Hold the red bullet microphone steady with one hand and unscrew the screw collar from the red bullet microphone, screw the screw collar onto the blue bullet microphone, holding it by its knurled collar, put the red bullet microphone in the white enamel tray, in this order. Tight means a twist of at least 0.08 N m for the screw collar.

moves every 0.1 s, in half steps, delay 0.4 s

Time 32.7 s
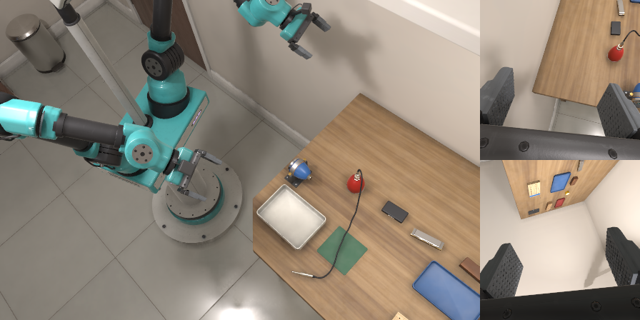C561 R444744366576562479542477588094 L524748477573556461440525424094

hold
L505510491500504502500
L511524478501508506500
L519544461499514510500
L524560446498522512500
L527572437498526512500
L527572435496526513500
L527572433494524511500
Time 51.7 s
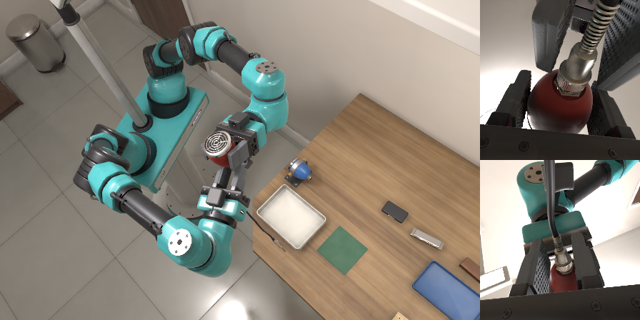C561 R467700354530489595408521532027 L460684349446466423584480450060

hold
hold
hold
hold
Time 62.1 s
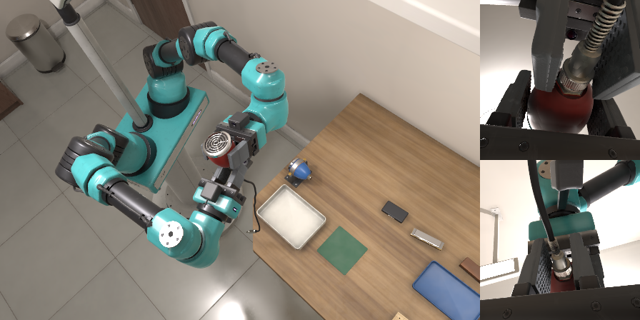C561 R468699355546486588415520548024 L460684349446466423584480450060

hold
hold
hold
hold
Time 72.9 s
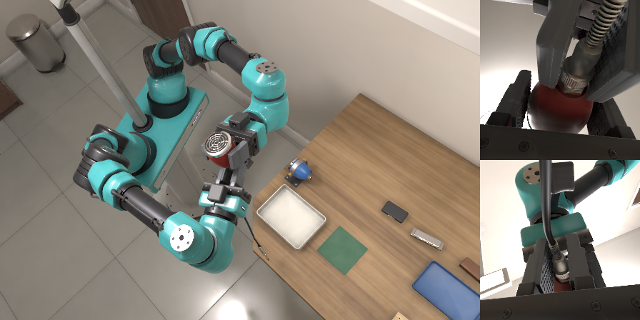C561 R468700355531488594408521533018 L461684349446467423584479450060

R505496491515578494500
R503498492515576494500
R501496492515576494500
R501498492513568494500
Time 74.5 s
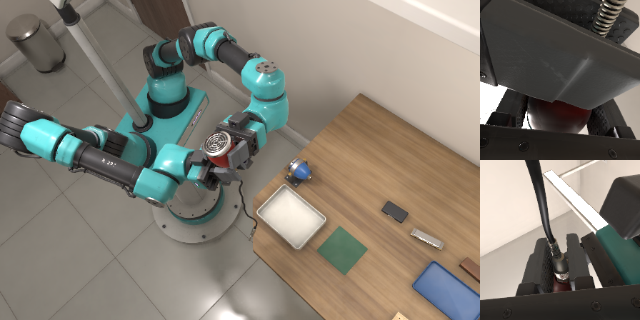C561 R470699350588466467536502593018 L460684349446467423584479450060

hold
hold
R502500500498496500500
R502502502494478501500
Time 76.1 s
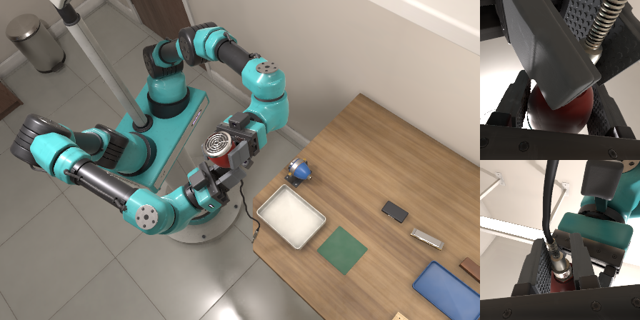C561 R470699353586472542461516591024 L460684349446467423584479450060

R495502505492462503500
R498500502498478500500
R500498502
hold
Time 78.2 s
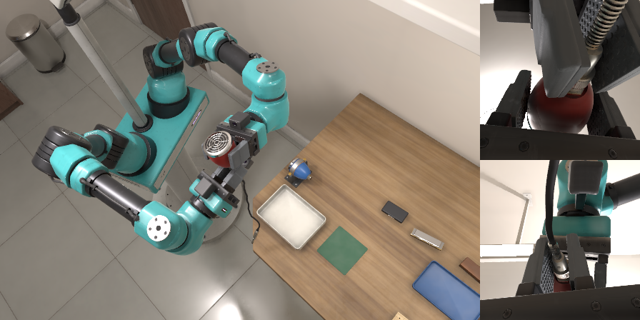C561 R470699354572477565438519576018 L461684349445466423584480449060

R501498494512552496500
R499498494510548497500
R499498494510546497500
R497498494510542497500
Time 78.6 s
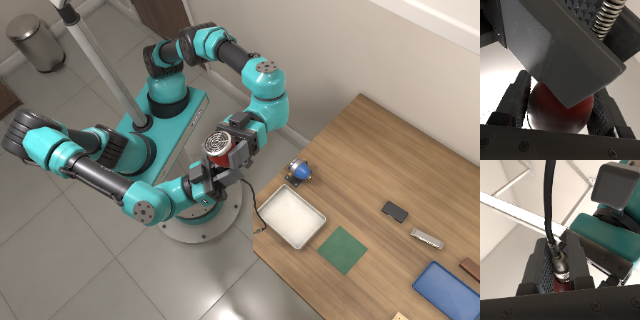C561 R470699352594468515488512599018 L461684349445467423584479450061

R499498496508532497500
R499498496504520497510
R500498498502510498506
hold
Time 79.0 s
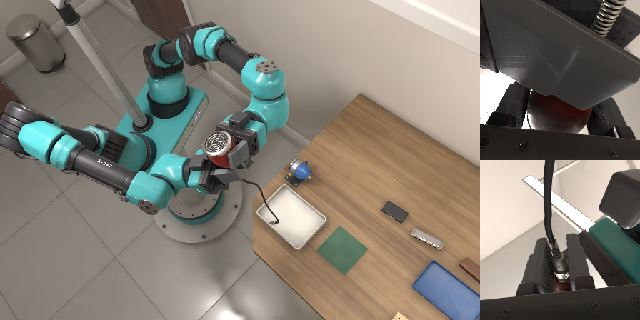C561 R470699351592466479524505597018 L460684349446467423584479450061

hold
R500500500500498500500
R501500504496484503500
R501500506492466503500
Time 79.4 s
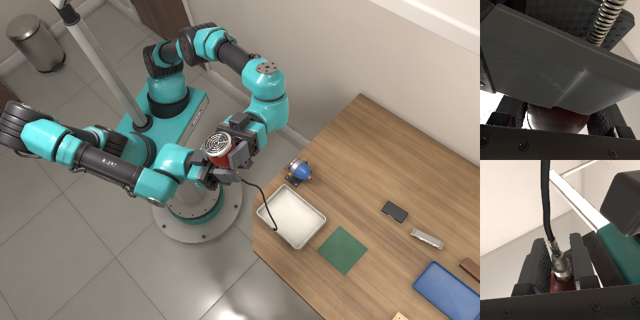C561 R470699350588466466537501593024 L460684349446467423584479450060

R501502504492458503500
R503502504493456505500
R501500506491452505500
R501502506491452505500
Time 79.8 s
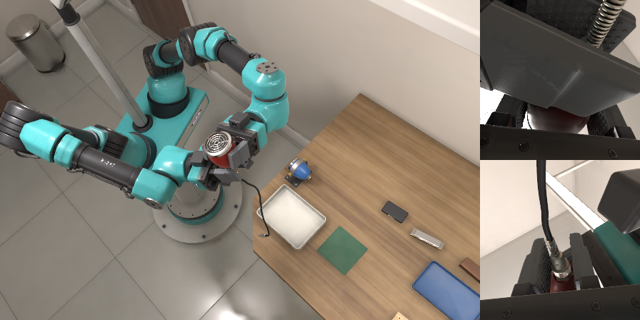C561 R470699350589466471532503595024 L461684349446467423584479450060

R499502508489444506500
R499500510485428508500
R497502510483418509500
R495504509483416509500
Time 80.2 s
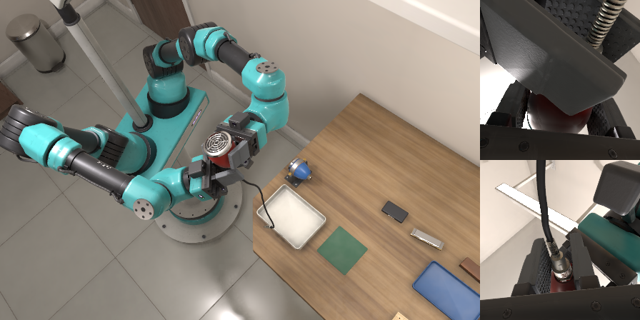C561 R470699352594468508495510599024 L461684349446467423584479450060

R493504507485416508500
R493504507485424508500
R495504507487436506500
R495502505492454503500
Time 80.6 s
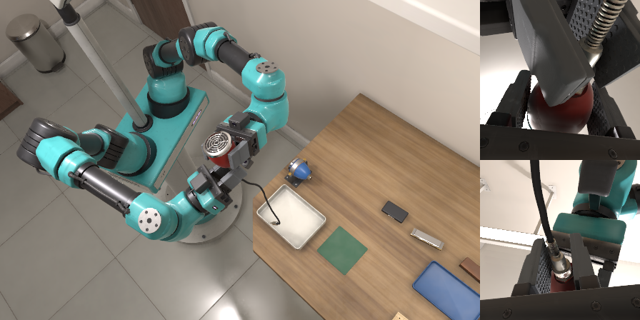C561 R470699353581475553450518585024 L460684349446467423584479450060

R496500503496472501476
R498498502
hold
hold
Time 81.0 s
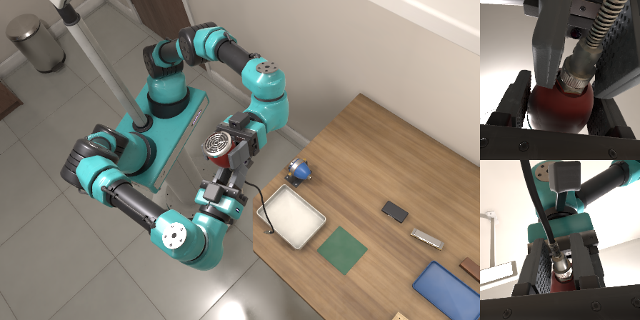C561 R468700355538488592411520540024 L461684349446467423584479450060

R500500502502504500500
R502498500506520497500
R504496499509540495500
R506496497511558494500
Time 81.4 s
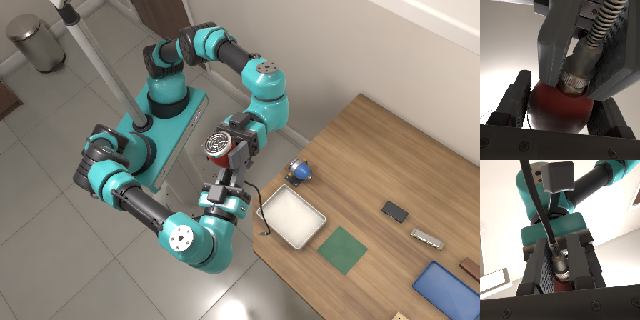C561 R468700355531489595408521532018 L460684349446467423584479450060

R507496495513570494500
R507496493515576494500
R505496491515578494500
R503498492515576494500
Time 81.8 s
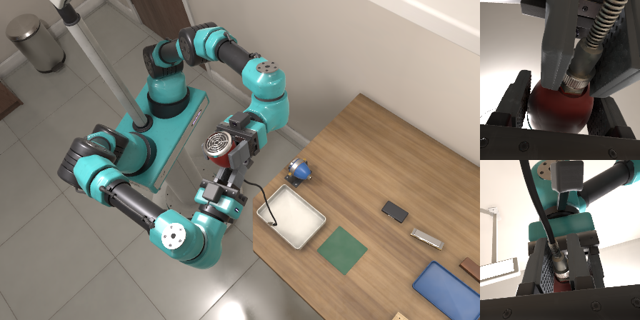C561 R469699355549484586417521551018 L461684349446467423584480450060

R503498492515574494500
R501498492514564496500
R499498492512554498500
R501498494510548497500
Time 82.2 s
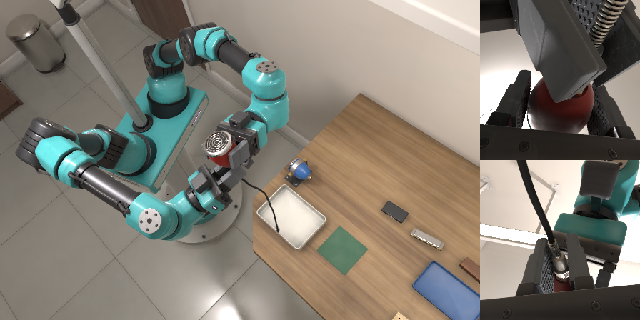C561 R470699353585472544459517590018 L461684349445467423584480449060

R499498494510546497500
R499498494510544497500
R499498494508536497500
R499500496504524497500
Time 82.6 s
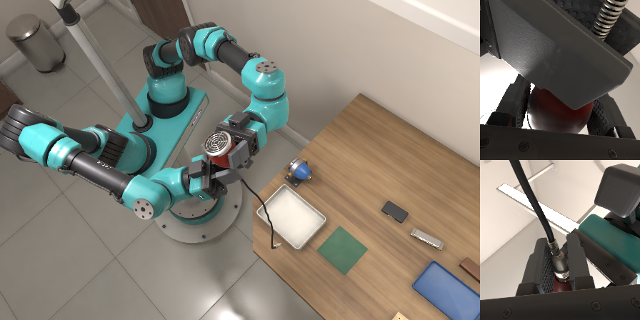C561 R470699351594467499504508600018 L460684349446467423584479450061

R497498496502512498500
R500498500
R500498500500502500500
hold
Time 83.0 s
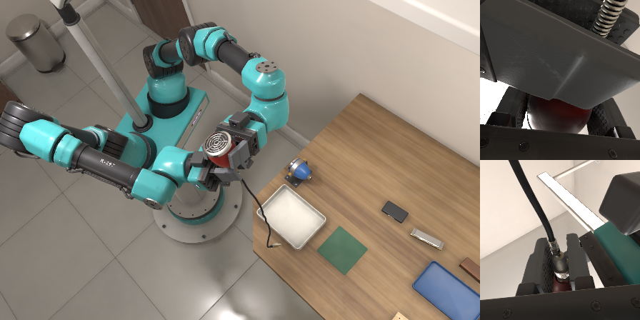C561 R470699350589466470533502594018 L460684349446467423584479450060

hold
hold
R500500500500500500510
R500500500500500500506
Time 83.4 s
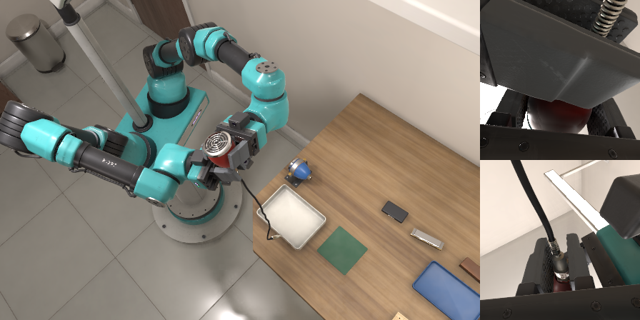C561 R470699350588466466537502593018 L460684349446467423584479450060

R500500500
hold
R500500502498490500500
R503500506494472501500
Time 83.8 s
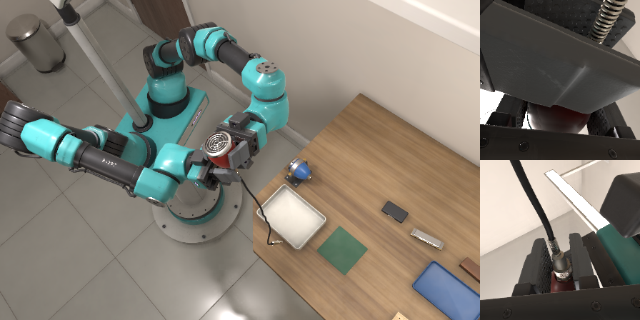C561 R470699350588466466537502593028 L461684349446467423584479450060

R503502506492460503500
R501502504493456505500
R501500504491454505500
R501502506491452505500
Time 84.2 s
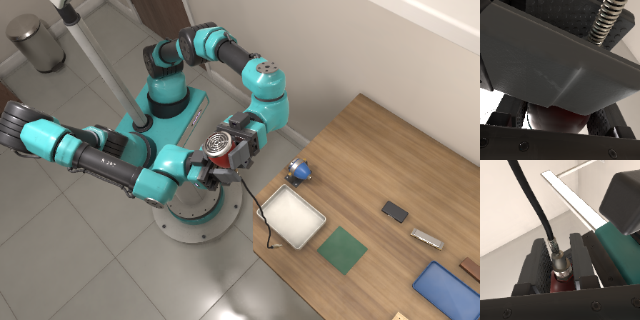C561 R470699350589466472531503595024 L461684349446467423584479450060

R501502506491450507500
R499500510487436508500
R498502512485420508500
R495506509483414509500
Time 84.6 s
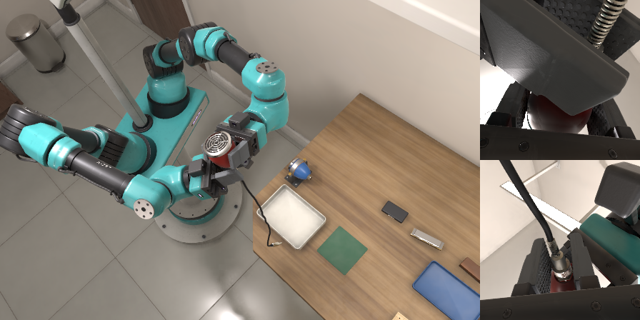C561 R470699351594467505498510599024 L461684349446467423584479450060

R493504507483416509500
R493504507485420508500
R493502507487430506500
R495502505490448503500
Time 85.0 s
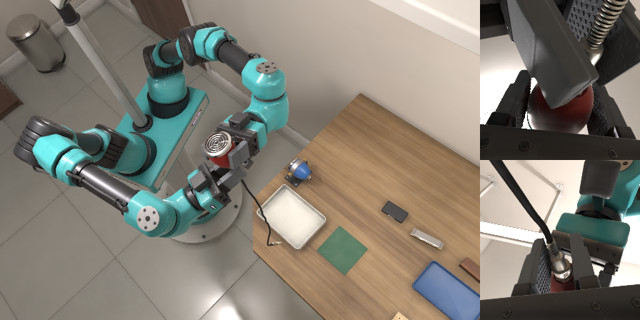C561 R470699353580475554449518584024 L461684349446467423584479450060

R497502505494466501500
R498500502498482500500
hold
L498498500
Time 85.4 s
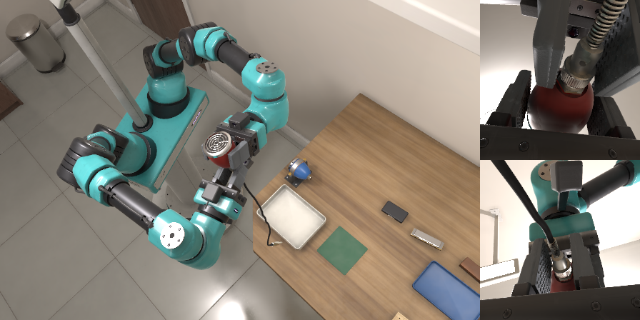C561 R468700354541487590412520543024 L461684349446467423584479450060

hold
R500498502500500498476
hold
hold
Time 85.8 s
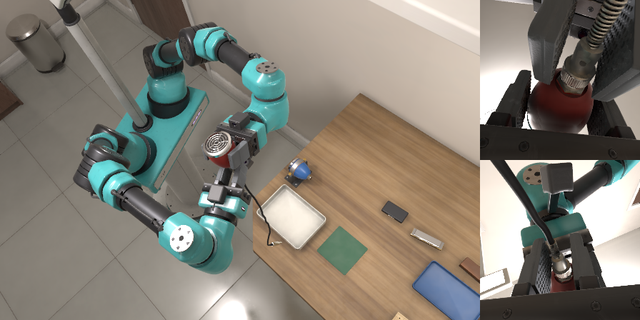C561 R468700355530489595407520532024 L461684349446467423584479450060

R500500498
hold
hold
hold
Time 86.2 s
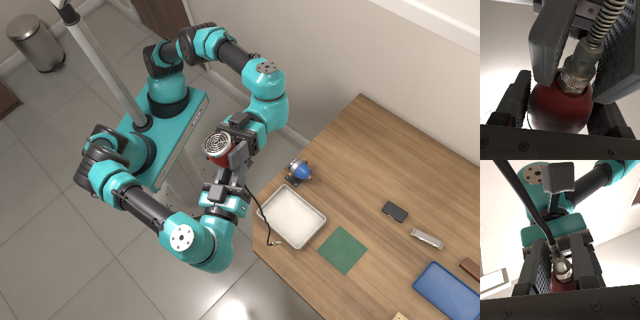C561 R468700355530489595408521532024 L460684349446467423584479450060

hold
hold
R502498500504514499500
R504498499508532497500
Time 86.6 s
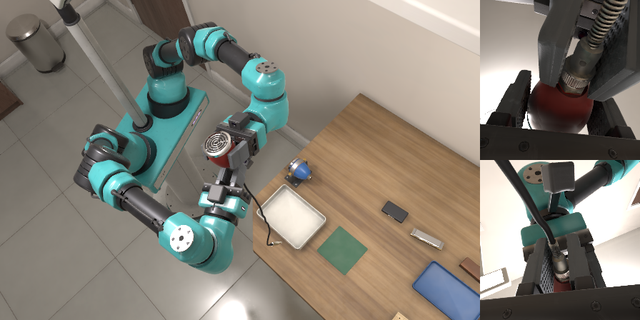C561 R468700355530489595408521532018 L460684349446467423584479450060

R506496497511552494500
R507496495513566494500
R505496493515574494500
R505498493515578494500
R505498491516578496500
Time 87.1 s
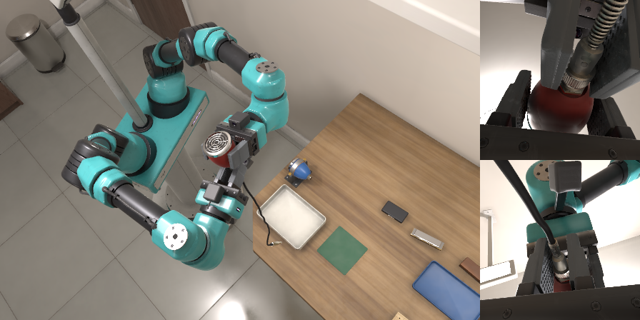C561 R468699355545485588414521547018 L461684349446467423584479450060

R503496492516576496500
R503498490514568496500
R501498492512558496500
R501498492512552496500
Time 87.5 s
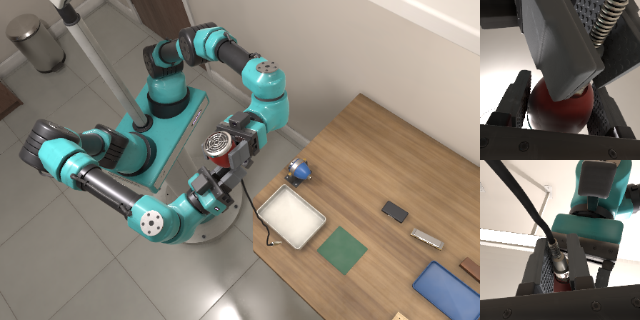C561 R470699353583473549454518587018 L460684349445467423584480449060

R499498494509546495500
R499498494509544495500
R499498496508538497500
R499498496506528497500
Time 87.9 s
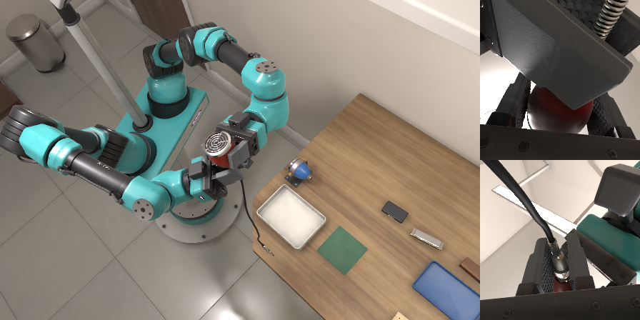C561 R470699351595467502501509600018 L460684349445467423584479450061

R499498496504518497510
R500498498502508500506
hold
hold
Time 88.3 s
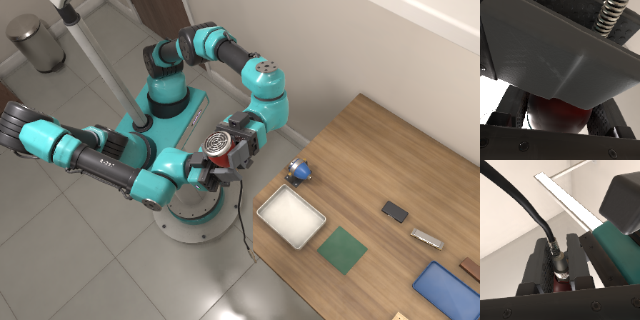C561 R470699350590466471531503595018 L460684349446467423584479450061

R500500502498494500500
R503500504496478501500
R503502506492464503500
R501502504491456505500
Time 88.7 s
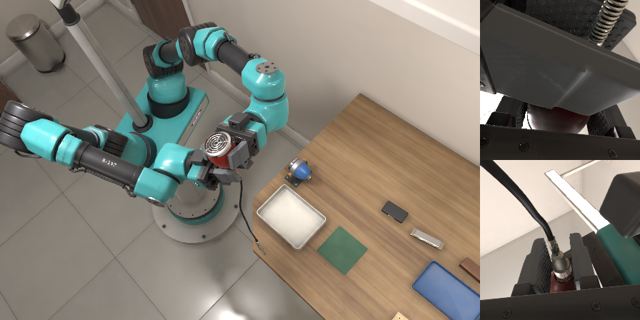C561 R470699350588466466537502593024 L460684349446467423584479450060

R501502504491454505500
R501502506491454505500
R501502508491452505500
R499500508489440506500
